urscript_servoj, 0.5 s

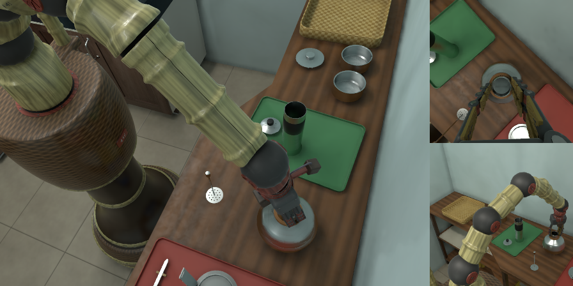R joints 14 42 19 75 18 37 111, 747 -121 155, 17 15 -97, 66 -75 0, 51. Torso joints 350. Base. Camera 766 -427 930, -27 47 -84, 94 31 -13
servoj([0.2388, 0.7378, 0.3244, 1.3132, 0.3112, 0.6516, 1.9403])
rq_move(157)
set_torso([0.350])
set_base([0.000, 0.000, 0.0000])

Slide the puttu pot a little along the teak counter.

servoj([0.2228, 0.6994, 0.3449, 1.3604, 0.3216, 0.6207, 1.9406])
rq_move(180)
set_base([0.000, 0.000, -0.0002])
